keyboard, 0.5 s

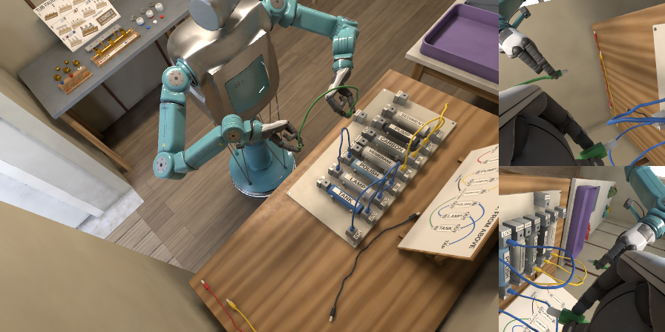R -3 814 494, 67 50 -54, 63 0 78, 2, tips 15 35 124, 16 60 125, 6 45 63. L 173 815 606, 46 50 -74, 85 0 53, 4, tips 17 -32 124, 17 -57 125, 7 -45 62. Base. Camera 1147, -18 87 47, 98 20 0

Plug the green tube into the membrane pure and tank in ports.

R> x2 L> x4 B -19 26 4.4
